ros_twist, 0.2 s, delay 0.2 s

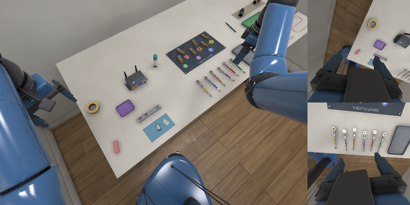R 242 -704 996, 0 0 -100, 0 -100 0, 94. L 594 -19 1101, 0 0 -100, 0 -100 0, 94. Base. Camera 262 -88 1491, 27 -31 -91, -78 -63 -1

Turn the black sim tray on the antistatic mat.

right_twist: {linear: {x: 0.000, y: 0.000, z: 0.000}, angular: {x: 0.00, y: 0.00, z: 0.00}}
right_gripper: {position: 0.094}
left_twist: {linear: {x: 0.000, y: 0.000, z: 0.000}, angular: {x: 0.00, y: 0.00, z: 0.00}}
left_gripper: {position: 0.094}
cmd_vel: {linear: {x: -0.020, y: -0.074}, angular: {z: -0.03}}
